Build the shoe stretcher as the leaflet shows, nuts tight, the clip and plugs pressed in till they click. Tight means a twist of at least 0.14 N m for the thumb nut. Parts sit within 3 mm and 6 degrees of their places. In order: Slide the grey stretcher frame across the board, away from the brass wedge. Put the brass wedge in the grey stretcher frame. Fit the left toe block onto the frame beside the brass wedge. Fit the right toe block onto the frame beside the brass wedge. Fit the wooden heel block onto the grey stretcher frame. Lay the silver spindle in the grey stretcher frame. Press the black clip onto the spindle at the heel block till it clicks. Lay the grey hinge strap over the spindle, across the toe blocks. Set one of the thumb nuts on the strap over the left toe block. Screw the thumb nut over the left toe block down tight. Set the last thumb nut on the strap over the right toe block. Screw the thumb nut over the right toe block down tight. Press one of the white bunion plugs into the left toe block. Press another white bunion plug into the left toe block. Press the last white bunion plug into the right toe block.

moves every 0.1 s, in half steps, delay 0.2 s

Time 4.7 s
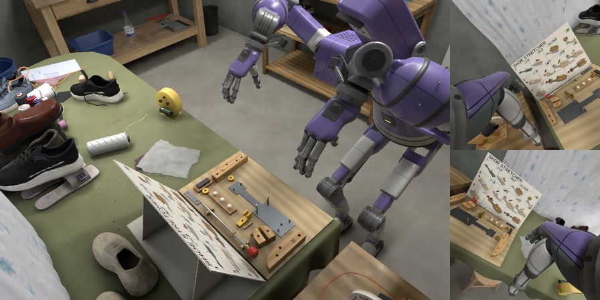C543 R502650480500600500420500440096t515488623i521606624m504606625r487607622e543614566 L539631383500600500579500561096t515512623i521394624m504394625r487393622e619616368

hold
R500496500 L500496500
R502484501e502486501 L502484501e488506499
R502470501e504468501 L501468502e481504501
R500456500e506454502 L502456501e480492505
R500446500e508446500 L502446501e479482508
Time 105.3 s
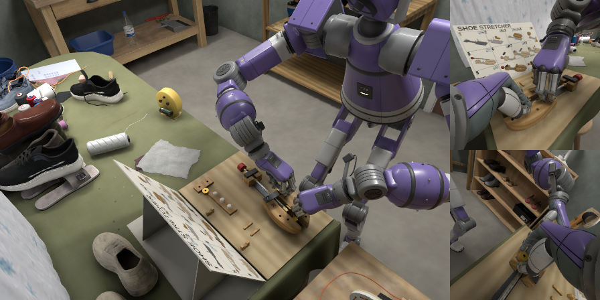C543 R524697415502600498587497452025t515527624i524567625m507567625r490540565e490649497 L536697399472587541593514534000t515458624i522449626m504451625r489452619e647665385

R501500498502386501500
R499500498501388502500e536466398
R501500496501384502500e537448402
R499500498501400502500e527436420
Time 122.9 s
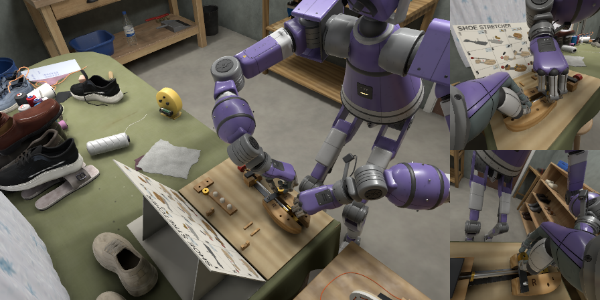C543 R524698415502600500600498496012t514532624i524560625m506560624r490541561e488634482 L536697399472587541593514534000t515458624i522449626m504451625r489453619e647665385

R500502500498592499500i498491497r500501497
R502500501498582499500
R502500501500576500500e498506535
R502500501501574498500r500501499
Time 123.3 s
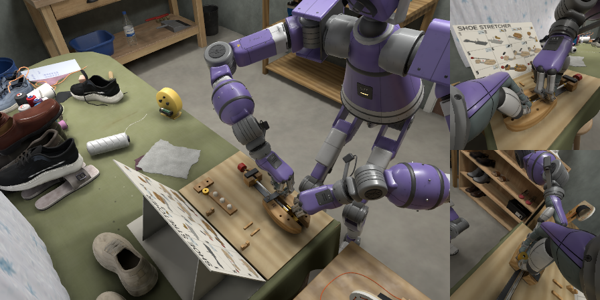C543 R524698415502600498570497429012t514533624i524560625m506560624r490542558e483630499 L536697399472587541593514534000t515458624i522449626m504451625r489453619e647665385

R502502501501580498500
R502502499498586499500
R501500498498596501500
R501500498499610502500e529570458
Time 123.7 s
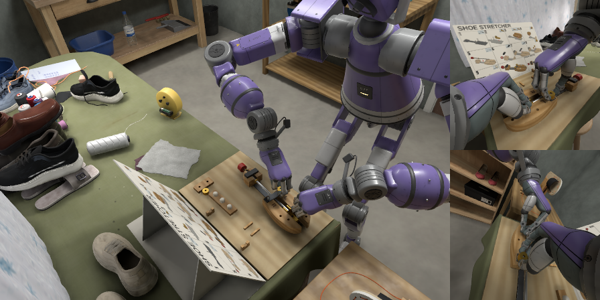C543 R524698415501600498523497403012t514533624i524560625m506560624r490543556e484634504 L536697399472587541593514534000t515458624i522449626m504451625r489453619e647665385

R501500498500622500500
R499500496500626500500e553574403
R501500498499616502500t503511497i498494498m500496498
R501498498501574502500t501503500i500499500m500499500
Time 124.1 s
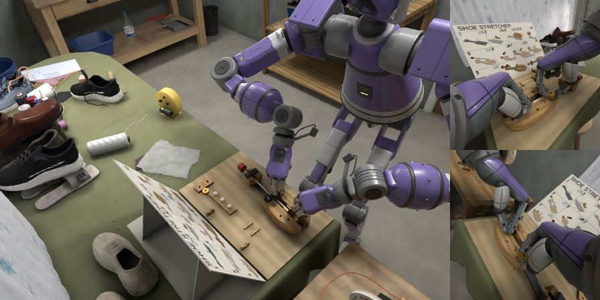C543 R525698415499600497442497419012t514533624i524560625m506560624r490543556e492651493 L536697399472587541593514534000t515458624i522449626m504451625r489453619e647665385

R500498500501518502500t500500499i500501500m500501500
R500498500502456501500t500499500i500502500m500502500e472470531
R500498500502410501500t500499500i500502500m500502500
R499498502502390501500t500498500i500503500m500503500
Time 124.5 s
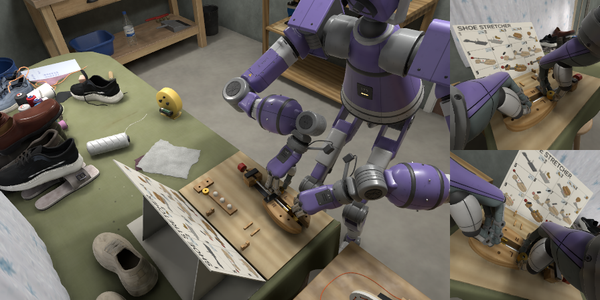C543 R525697415497600497414496449015t514531624i524561625m506561625r490543556e497657486 L536697399472587541593514534000t515458624i522449626m504451625r489453619e647665385

R499500502500384500500e454430585
R499500502501382498500i500503500
R498500501501390498500m500501500r500499503e469420535
R498500499499406498500m500501500r500498504
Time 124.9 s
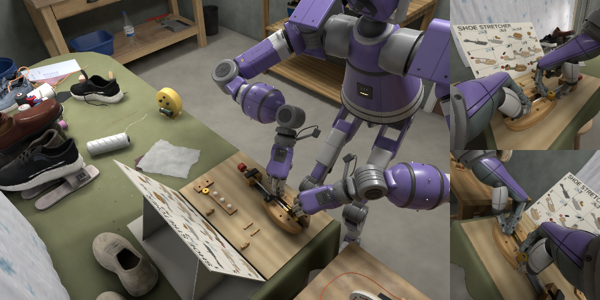C543 R525697415498600497467497406020t514529624i524564625m506564625r490543556e488645500 L536697399472587541593514534000t515458624i522449626m504451625r489453619e647665385

R497498497499420498500m500501500e483432487
R497498497499424498500t500499500r500499504
R497498497500428500500r500500504
R497500497500430500500t501499500r500500504e504506472
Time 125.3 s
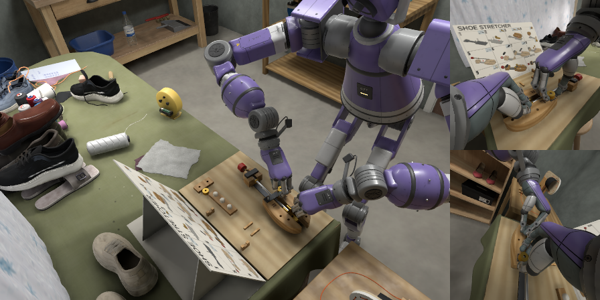C543 R525697416501600497535497406022t514528624i524566625m506565625r490541560e483630503 L536697399472587541593514534000t515458624i522449626m504451625r489453619e647665385

R499500498500426500500i500501500m500501500r500500503e510538472
R501502498501412498500
R501502498500398500500
R501500496500386500500r500500501
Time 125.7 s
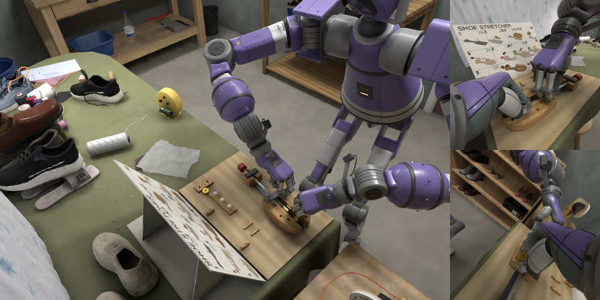C543 R524697415502600498576497435023t515527624i524566625m506566625r490541564e483630498 L536697399472587541593514534000t515458624i522449626m504451625r489453619e647665385

R501500496500384500500
R501500498500384500500e543496390
R501500498501392502500
R499500498501426502500
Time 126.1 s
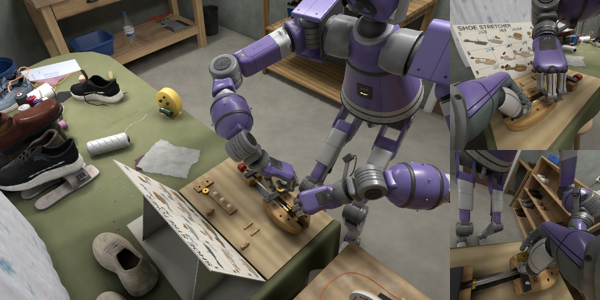C543 R524697415504600499600496505024t515527624i524567625m506567625r490541566e489635480 L536697399472587540593514534000t515458624i522449626m504451625r489453619e647665385

R499502498501468502500
hold
R498500499
R500500500502496501500
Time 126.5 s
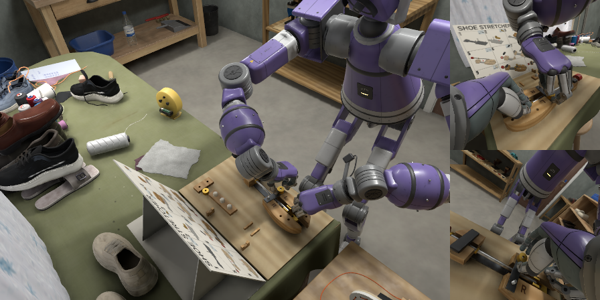C543 R525697415504600501584496554024t515527624i524567625m506567625r490541566e495633467 L536697399472587541593514534000t515458624i522449626m504451625r489453619e647665385

R500502500500460500500
R501502498499422502500e535486446
R501500496499434502500
R499500498502468501500
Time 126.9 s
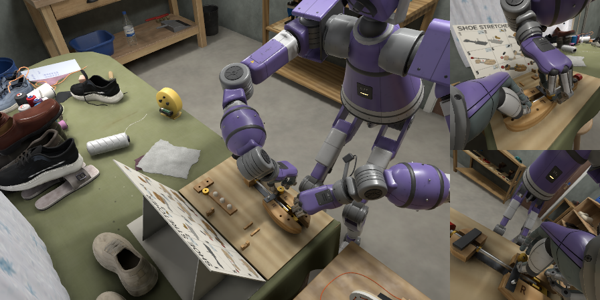C543 R524697415503600502578496563024t515527624i524567625m506567625r490541566e497633465 L536697399472587540593514534000t515458624i522449626m504451625r489453619e647665385

hold
hold
R502502499499500502500t500501500i500498500m500499500
Rt500503500i500495500m500496500
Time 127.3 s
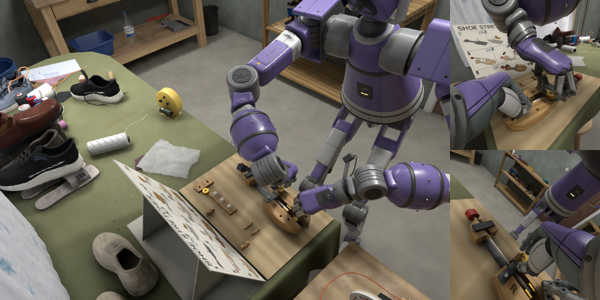C543 R524697415502600503555496583024t515527624i524567625m506567625r490541566e501632459 L536697399472587541593514534000t515458624i522449626m504451625r489453619e647665385

R502502499
Rt500503500i500495500m500496500
R500502500t500498500i500495500m500496500
R500502500500510500500i500495500m500496500
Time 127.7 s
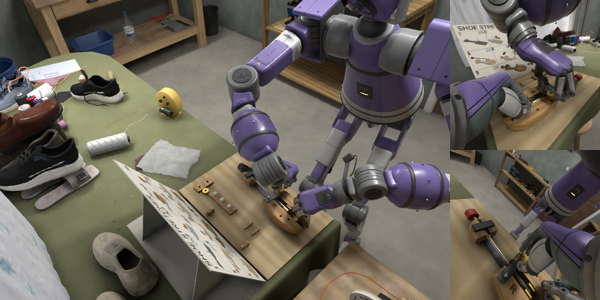C543 R525697415501600503555497583019t515529624i524563625m506563625r490541566e501632459 L536697399472587541593514534000t515458624i522449626m504451625r489453619e647665385

R500502500500550500500i499499499m500496500
R498502499498596499500m500496500e456510566
R496500499498622499500t500505499i499496499m500499499
R498500499498628499500t501512498i499493499m500496498r500500498
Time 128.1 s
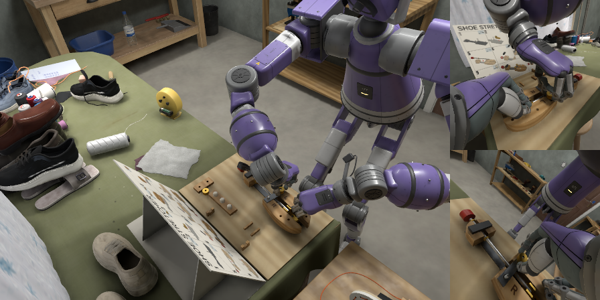C543 R525697415501600503566497575017t515527624i524559626m506560625r490541566e499633461 L536697399472587541593514534000t515458624i522449626m504451625r489453619e647665385

R498500499499626498500t501518495i498489497m500493496r500500497e450500615
R498500499499626498500m500492496
R499500498499616498500t502517495i498489496m500491496r500500497
R498500499498606499500r500500497
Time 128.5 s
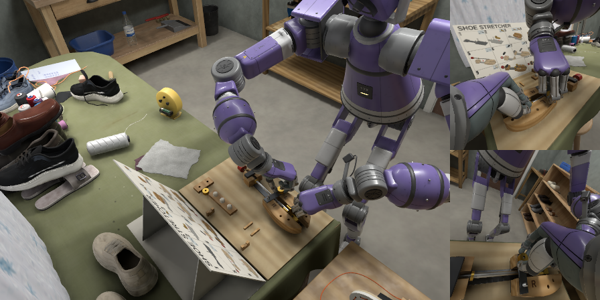C543 R525698415502600500600498499013t515530624i524558625m506560625r490541564e488634482 L536697399472587541593514534000t515458624i522449626m504451625r489453619e647665385

R498500499498594499500
R498500499498586499500m499490496r500501497
R500500500498580499500
R500500500498576499500
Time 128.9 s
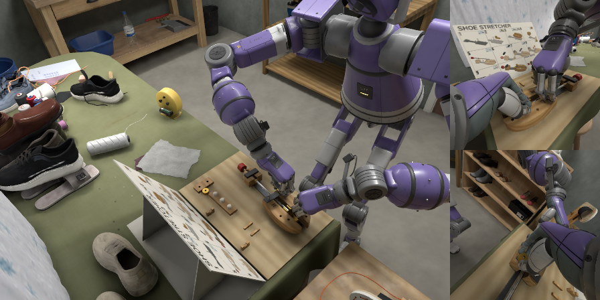C543 R525698415501600498572498431012t515531624i524558625m507560625r490541561e484631498 L536697399472587541593514534000t515458624i522449626m504451625r489453619e647665385

R500500500498582499500t503516495i497489496r500501497
R500500500498590499500
R500500500498602499500
R498500499500614500500
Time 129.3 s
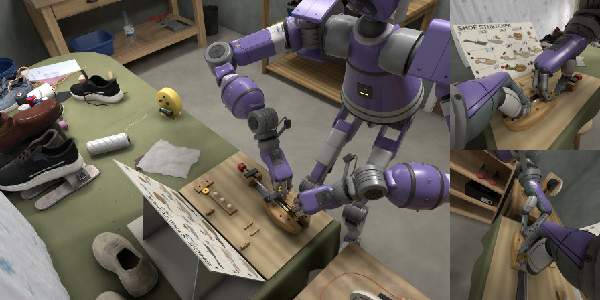C543 R525698415500600497524497403012t515531624i524558625m506560625r490542558e484635504 L536697399472587541593514534000t515458624i522449626m504451625r489453619e647665385

R499500498500624500500e543576423
R499500498499630502500
R500498500499610502500t501510498i499493498m500495498
R501498502499568502500t500502500i500499500m500499500
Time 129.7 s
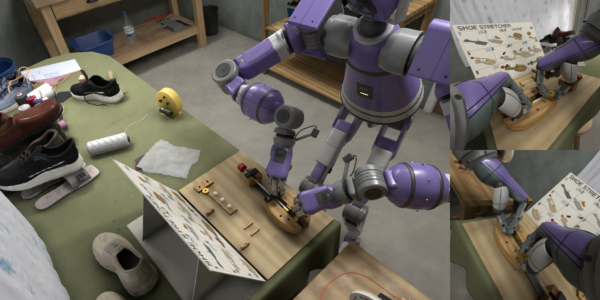C543 R525698415499600497449497414012t515531624i524558626m506559625r490543556e490649497 L536697399472587541593514534000t515458624i522449626m504451625r489454619e647665385

R501498502501512502500t500500499i500501500m500501500e506500485
R500498500501448502500t500499500i499502500m500501500
R500498500501404502500t500498499i499502499m500502499
R499498502502386501500t500497500i500502499m500503499e445432590
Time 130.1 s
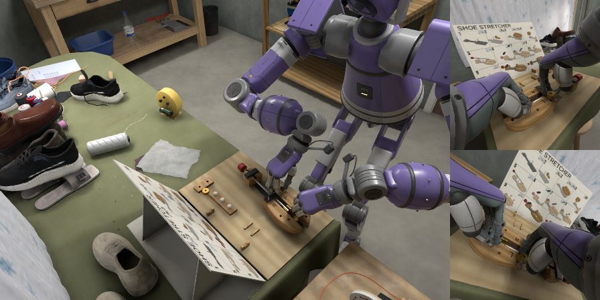C543 R525697415497600497414496448015t515530624i525560626m506561626r490543556e498657486 L536697399472587541593514534000t515458624i522449626m504451625r489454619e647665385

R499498502502380501500t500496500i500503500m500504500
R499500502502380499500t500498500i500503500m500503500
R499500502501386498500t500501500e467414528
R499498498499406498500r500500501
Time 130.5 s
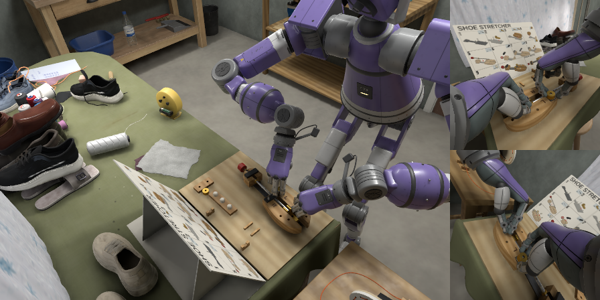C543 R525697415498600497471497404021t515527624i524563625m506564625r490543556e488645501 L536697399472587541593514534000t515458624i522449626m504451625r489454619e647665385

R495496496499418498500
R497498497499424498500i500502500m500501500r500498505
R495500496498426499500t500499500r500499505
R497500497500426500500r500499505
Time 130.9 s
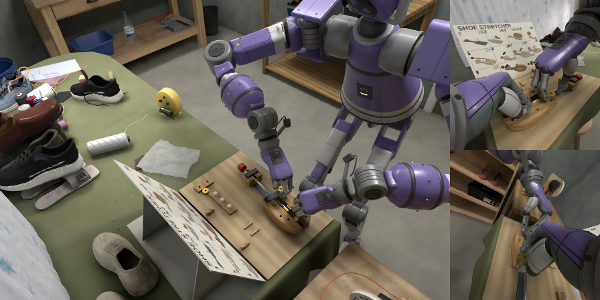C543 R525697416500600498540498408022t515528624i524565625m506566625r490543557e483630503 L536697399472587541593514534000t515458624i522449626m504451625r489454619e647665385

R501500496500424500500r500499505e513536462
R501500498500410500500r500499504
R500502500502394499500
R501500496502384501500
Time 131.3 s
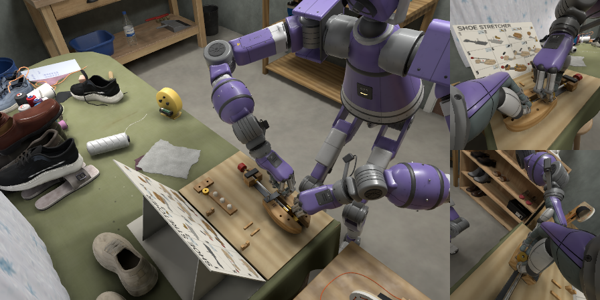C543 R524697415502600498585497447024t515527624i524567625m506567625r490540564e485633494 L536697399472587541593514534000t515458624i522449626m504451625r489454619e647665385

R501500496500388500500t500500501r500500501
R501500498500422500500e528494425
R498500499502466501500
hold
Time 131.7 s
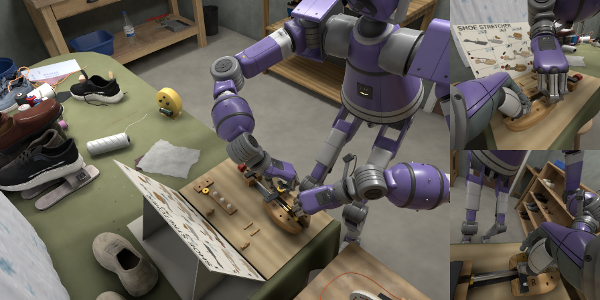C543 R525697415503600500599497513025t515527624i524567625m506567625r490540566e490635479 L536697399472587541593514534000t515458624i522449626m504451625r489454619e647665385

hold
R501504498501498502500t500503500i500497500m501498500
Rt500506500i500495500m501495500
R501504498t500506500i500495500
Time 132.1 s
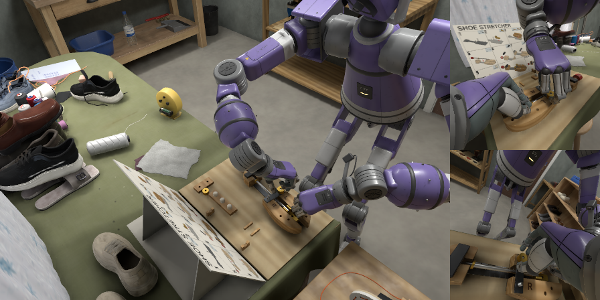C543 R524697415504600501596496527025t515527625i524567625m506567625r490540566e491634474 L536697399472587541593514534000t515458624i522449626m504451625r489454619e647665385

Rt500501500i500494500m500495500
Ri500494500m500495500
R500502500500508500500t500504499i500499500m500499500
R498502499500546500500t501514496i499496498m499497498r500500499
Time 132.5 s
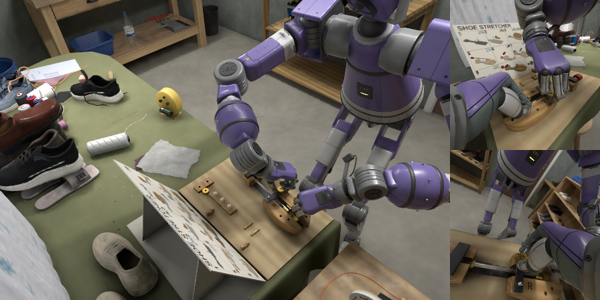C543 R525697415503600501596497528017t515529625i524561626m507561626r490540566e492634473 L536697399472587541593514534000t515458624i522449626m504451625r489454619e647665385

R498502499500588500500t502524492i498493496m499493496r500500497
R500502500498610499500t503527490i498489496m499489495e464496602
R500500500498614499500t503522492i498491496m500490495r500500497
R500500500498604499500t503519494i498492497m500491496r500500497
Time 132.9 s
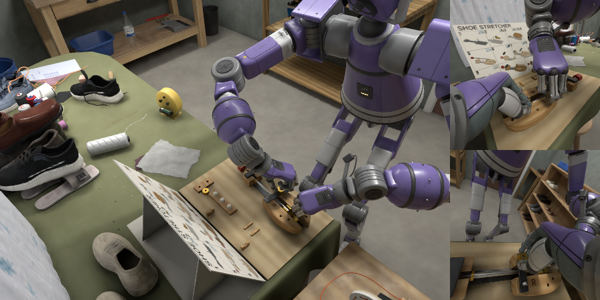C543 R524697415502600501600498498014t515532624i524560625m506561625r490540565e489635482 L536697399472587541593514534000t515458624i522449626m504451625r489454619e647665385

R501500498498588499500t503521493i498491497m499490495
R501500498500582500500t504523492i498490497m499488495r500500497
R501500498501580498500t504524491i498489497r500501497
R501500498499578498500i498489496
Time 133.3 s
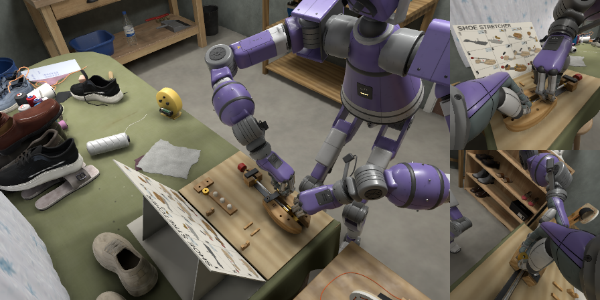C543 R524698415501600498574498433013t514533624i524560625m506561625r490540561e484632498 L536697399472587541593514534000t515458624i522449626m504451625r489454619e647665385

R501500498498580499500r500501497
R501500498499592502500
R499500496499602502500
R499500496498612501500m499487494r500501499
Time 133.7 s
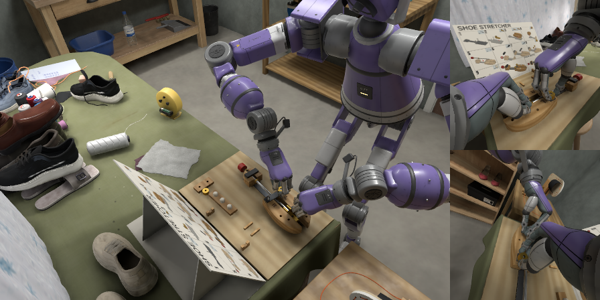C543 R525697415500600497527497404012t514533624i524560625m506561625r490541558e484634504 L536697399472587541593514534000t515458624i522449626m504451625r489454619e647665385

R499500498498616501500
R497500497499618502500e550570413
R497498497499612502500
R499498498499578502500
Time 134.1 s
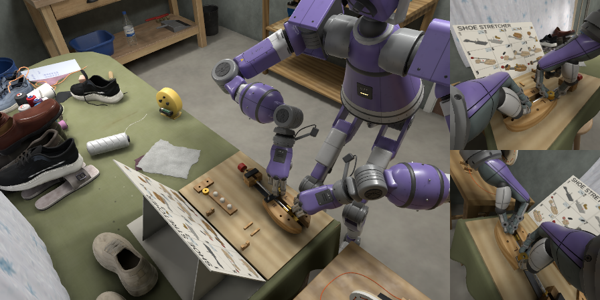C543 R525698415498600497453497412012t514533624i524559625m505560625r490542556e490649498 L536697399472587540593514534000t515458624i522449626m504451625r489454619e647665385

hold
Rt508524491m501489495r500501500
R496498499502502501500
hold
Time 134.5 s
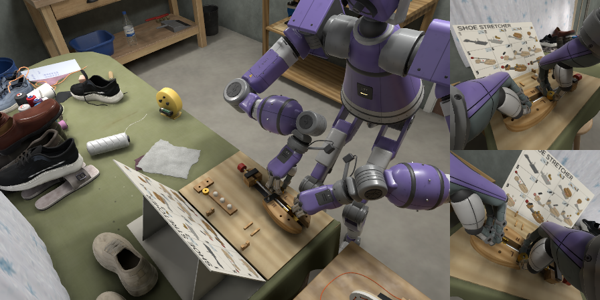C543 R525697415497600497414496448011t512533624i524559625m505560625r490542556e499658486 L536697399472587541593514534000t515458624i522449626m504451625r489454619e647665385

Rt506520493i498491497m500491496
R498498499502504501500t502508498i499497499m500496499
R500498500502502501500t500499500i500501500m499500500
R498498499500462500500t500499500i500501500m499501500e475474528
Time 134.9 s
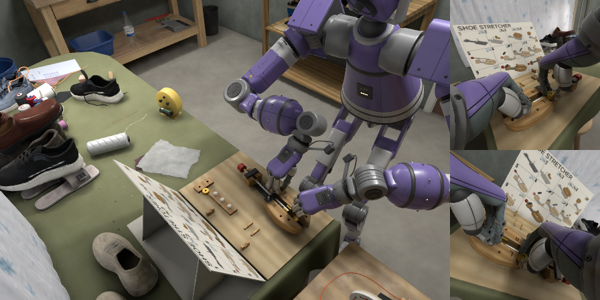C543 R525697415496600498414496449012t513533624i524559625m506560625r490543556e499658486 L536697399472587541593514534000t515458624i522449626m504451625r489454619e647665385

R498498499500412500500t500499500i500502500m500502500
R499498502502384499500t500499500i500502500m500502500e438428592
R499500502502384499500t500497499i500505500m500504499r500499501
R498498499499418498500t501497499i499504500r500498505
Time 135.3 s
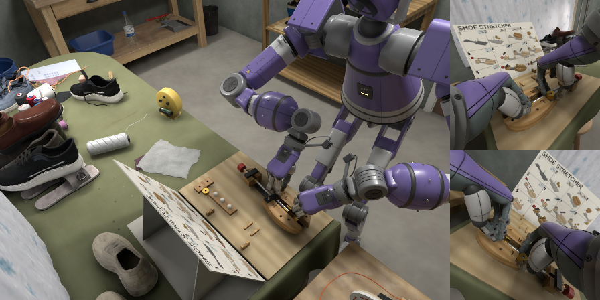C543 R525697415497600498439496421018t513529625i525561625m506563626r490543556e491650496 L536697399472587541593514534000t515458624i522449626m504451625r489454619e647665385

Rt502498500i499503500r500497507
Ri499502500m501501500r500498507
R500502500500500500500r500499505
Rr500500503
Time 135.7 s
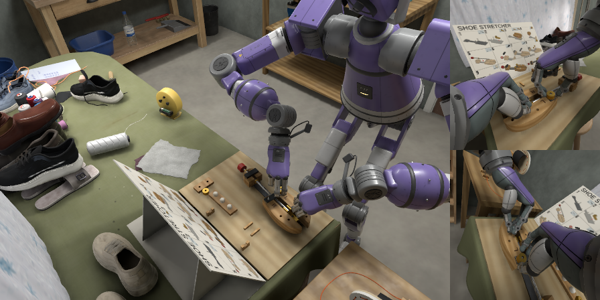C543 R525697415499600496481496402024t514527624i524566625m506566625r490541562e487644503 L536697399472587541593514534000t515458624i522449626m504451625r489454619e647665385

hold
Rt501503500i500499500m500499500r500500501
R501504498501500498500t501506500i500496500m500496500
R501506498
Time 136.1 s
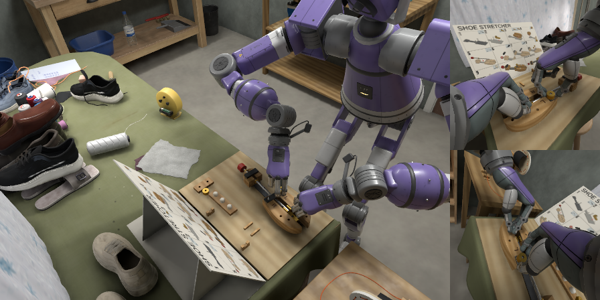C543 R525697415498600496481496402024t514527624i523567625m507566625r490540565e487644503 L536697399472587541593514534000t515458624i522449626m504451625r489454619e647665385

Rt500505500i500496500m500496500
Rt500499499i500496500m500496500
Ri500496500m500501500
R501502498501504498500t500502500i500499500m499500500
R501502498502544499500t501513497i499497499m499496498r500500499e512522472
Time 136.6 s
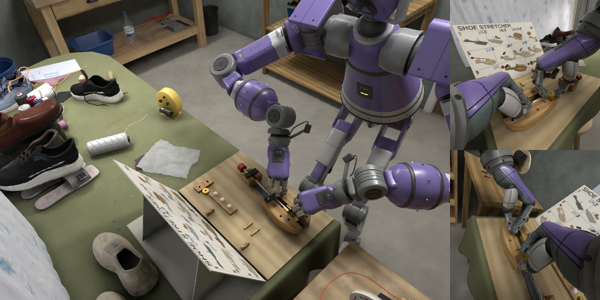C543 R525697415499600497481496402016t515531625i524562625m507562625r490540566e487644503 L536697399472587541593514534000t515458624i522449626m504451625r489454619e647665385

R501502498502590501500t502522493i498492496m499490496r500500497
R499500498499620502500t502519494i498491497e552568409
R497500497499620502500t505521492i498490496m500490496r500500497
R498500499499586502500t507524491i498489496m500489495r500500497
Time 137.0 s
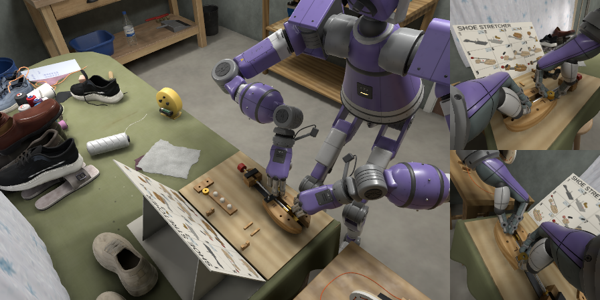C543 R525698415499600498444498417013t512533624i523560625m506561625r490540564e493652493 L536697399472587541593514534000t515458624i522449626m504451625r489454619e647665385

R498498499501538502500t509527489i498488495m500488494
Rt511529488i498486495m499486494r500500497
Rr500501497
R498500499500502500500t512529487i497487495m499486493 Lt500497499
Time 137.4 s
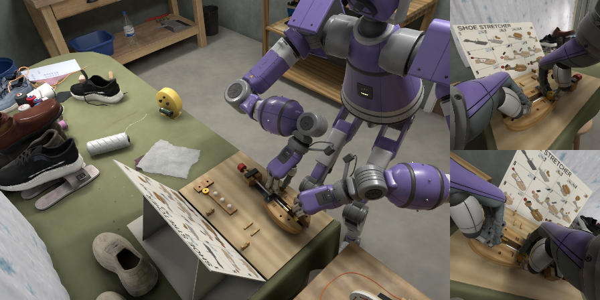C543 R525698415498600499412497453012t510534624i524560625m507561625r490540561e499659485 L536697399472587541593514534000t515458624i522449626m504451625r489454619e647665385

R498500499500516500500r500501498
R501500498500534500500e503480461
R501500498500544500500e485430431
R496500499500534500500t513529487i497486494m498485493r500501499e479428444
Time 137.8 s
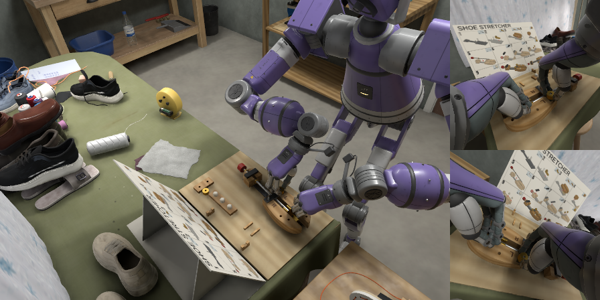C543 R525698415497600499410497456012t510534623i524559625m507561625r490541558e500659484 L536697399472587541593514534000t514459624i522449626m504451625r489454619e647665385

hold
Rt515529487m499485493r500501499
hold
Rt513526490i498488496m500488495
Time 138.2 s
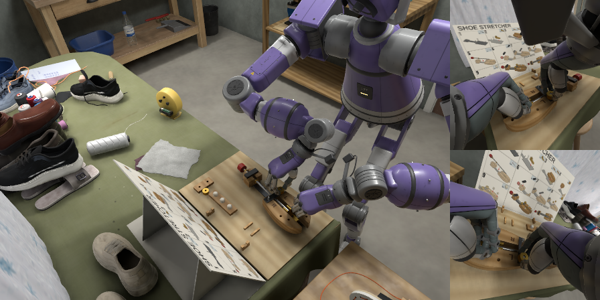C543 R525698415497600499403497477011t510534623i524559625m505561625r490542557e498649474 L536697399472587541593514534000t514458624i522449626m504451625r489454619e647665385

R498498499t505511497i499495498m499495498
R498496499t499500500i499500500m499500500e497486495
Rt499499500i499501500m500501500e498486493
Rt500499500i500502500m500502500
Rt501499499i500502500m500503500
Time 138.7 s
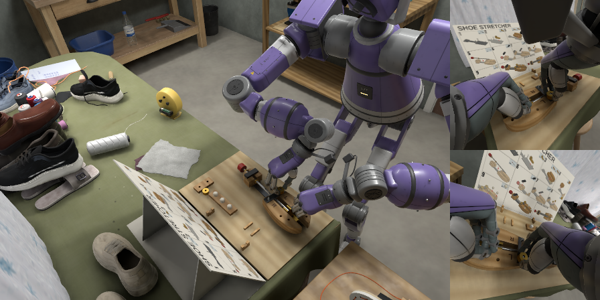C543 R525697415497600499403497477013t510532624i524560625m505561625r490543556e497648474 L536697399472587541593514534000t514458624i522449626m504450625r489454619e647665385

Rt501496499i500504500m500505500r500500501
R501490498t503495500i500505500r500498505e496486493
R498476499t504497500i500502500m501501500r500499505e489466488
R472470504502490501500t504496501i500504501m501504501r500499505e471440508
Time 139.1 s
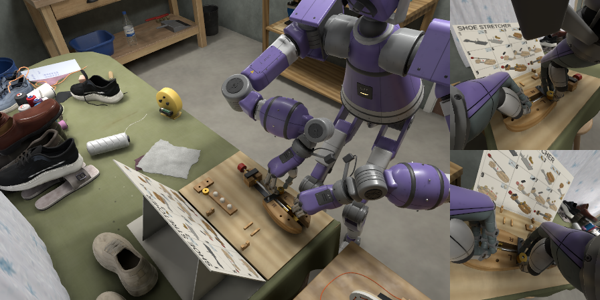C543 R525697415497600499403497478019t510529623i523563625m505564625r490543556e497647473 L536697399472587541593514534000t514458624i522449626m504451625r489454619e647665385

R439472509502478501500r500499505e452426542
R412486516500470500500i500503500e445438580
R397498518500464500500r500499503
R392506519501462498500 Lt501497499
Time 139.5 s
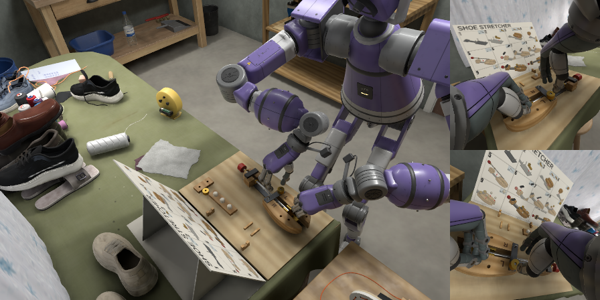C543 R519692416496600500404497471029t514525624i523568626m506569625r490541563e492636476 L536697399472587541593514534000t514458624i522449626m504451625r489454619e647665385

R389508518500462500500i500501500r500500501
R392510519498462499500
R388510519498462499500
R388508519500462500500
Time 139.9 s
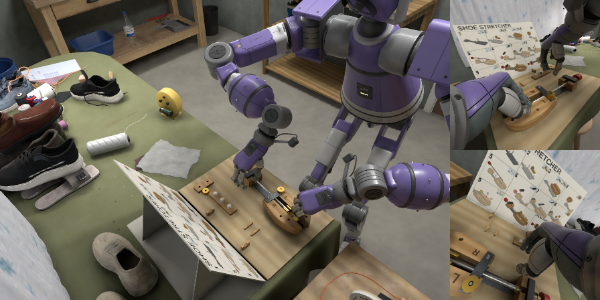C543 R498692419497600499415497447031t514524624i523569625m506570626r490540566e483629497 L536697399472587541593514534000t515459624i522449626m504451625r489454619e647665385

R391510516500462500500
R404512514498466499500
R424516511498474499500
R454512507499484502500e500490508
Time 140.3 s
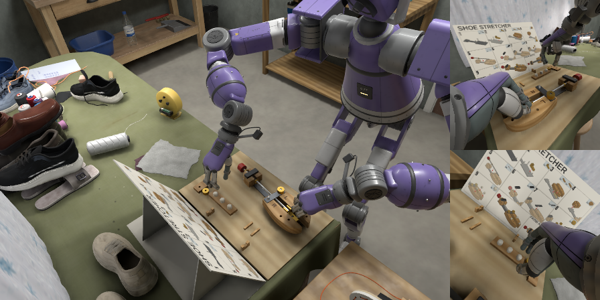C543 R475694424498600499433498426031t514524624i523570625m506570626r490540566e482625514 L536697399472587541593514534000t515459624i522449626m504451625r489454619e647665385

R480506503
hold
hold
R501522498
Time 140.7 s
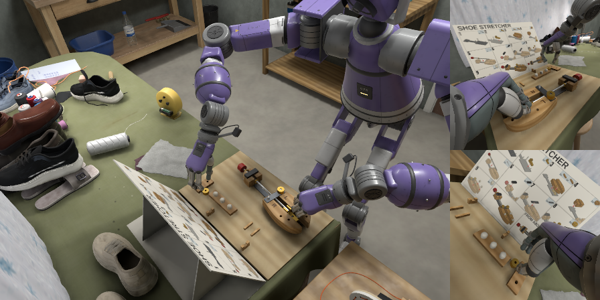C543 R465696425498600498443497418031t514524624i523570625m506570626r490540566e482623517 L536697399472587541593514534000t515459624i522449626m504451625r489454619e647665385

R501542498499502498500
R501552498
R499546498t501503500i500498500m500497500
R499532498t501505500i500495500m500494500
